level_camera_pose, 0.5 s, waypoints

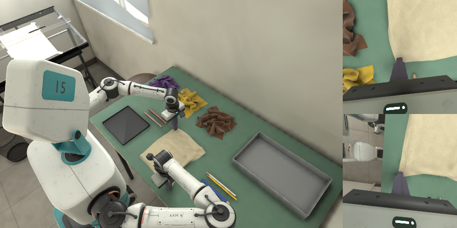R -87 1011 415, 0 100 0, 73 -1 68, 0. L -55 1011 759, 0 100 0, -73 0 -68, 0. Base. Camera 1025, -6 76 65, 100 7 0
R478753354500600500573499568000 L486753440500600500427500432000 B500500500

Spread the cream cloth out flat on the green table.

R478753350500600500573500568000
